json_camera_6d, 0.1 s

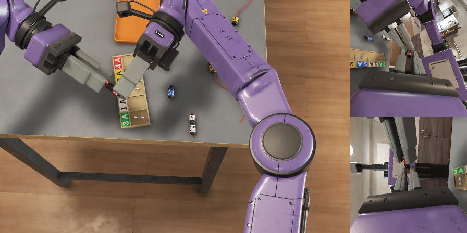R -93 -48 680, -54 82 -19, -18 11 98, 11. L -133 -65 676, 81 57 10, -20 43 -88, 19. Camera 769, 0 -36 -93
{"right": {"position": [-0.093, -0.048, 0.680], "rotation": [-0.822, -0.563, -0.090, -0.181, 0.107, 0.978], "gripper": 0.011}, "left": {"position": [-0.133, -0.065, 0.676], "rotation": [0.546, -0.696, -0.466, -0.199, 0.433, -0.879], "gripper": 0.019}}

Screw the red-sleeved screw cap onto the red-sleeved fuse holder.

{"right": {"position": [-0.093, -0.048, 0.680], "rotation": [-0.822, -0.563, -0.091, -0.181, 0.107, 0.978], "gripper": 0.000}, "left": {"position": [-0.134, -0.065, 0.675], "rotation": [0.575, -0.817, 0.049, 0.109, 0.017, -0.994], "gripper": 0.019}}
